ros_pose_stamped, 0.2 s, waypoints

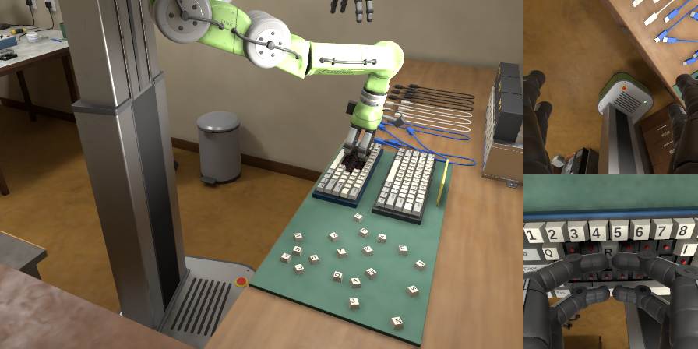R 479 74 842, -13 3 -99, -24 -97 0, 2, tips 18 -9 130, 18 9 131, -18 9 131, -18 -9 130. L 425 476 1115, 0 0 -100, 56 -83 0, 126, tips 18 74 147, 18 -74 147, -18 -74 147, -18 74 147. Base. Camera 429 -938 1378, -17 84 -52, 98 20 0
right_pose: {position: {x: 0.4787, y: 0.0741, z: 0.8420}, orientation: {x: -0.990, y: 0.121, z: 0.068, w: 0.006}}
right_gripper: {position: 0.0022}
right_thumb: {thumb_x: 0.0184, thumb_y: -0.0092, thumb_z: 0.1303}
right_index: {index_x: 0.0184, index_y: 0.0089, index_z: 0.1307}
right_middle: {middle_x: -0.0184, middle_y: 0.0090, middle_z: 0.1306}
right_ring: {ring_x: -0.0184, ring_y: -0.0089, ring_z: 0.1305}
left_pose: {position: {x: 0.4248, y: 0.4764, z: 1.1154}, orientation: {x: 0.955, y: 0.296, z: 0.001, w: 0.000}}
left_gripper: {position: 0.1261}
left_thumb: {thumb_x: 0.0184, thumb_y: 0.0740, thumb_z: 0.1466}
left_index: {index_x: 0.0184, index_y: -0.0741, index_z: 0.1465}
left_middle: {middle_x: -0.0184, middle_y: -0.0741, middle_z: 0.1465}
left_ring: {ring_x: -0.0184, ring_y: 0.0741, ring_z: 0.1465}
base: {forward: 0.0000, left: 0.0000, turn_left: 0.000}

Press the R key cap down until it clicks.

right_pose: {position: {x: 0.4778, y: 0.0743, z: 0.8417}, orientation: {x: -0.990, y: 0.121, z: 0.070, w: 0.009}}
right_gripper: {position: 0.0027}
right_thumb: {thumb_x: 0.0184, thumb_y: -0.0094, thumb_z: 0.1305}
right_index: {index_x: 0.0184, index_y: 0.0093, index_z: 0.1309}
right_middle: {middle_x: -0.0184, middle_y: 0.0093, middle_z: 0.1310}
right_ring: {ring_x: -0.0184, ring_y: -0.0092, ring_z: 0.1308}
left_pose: {position: {x: 0.4243, y: 0.4763, z: 1.1156}, orientation: {x: 0.955, y: 0.296, z: 0.001, w: 0.000}}
base: {forward: -0.0002, left: 0.0000, turn_left: 0.000}
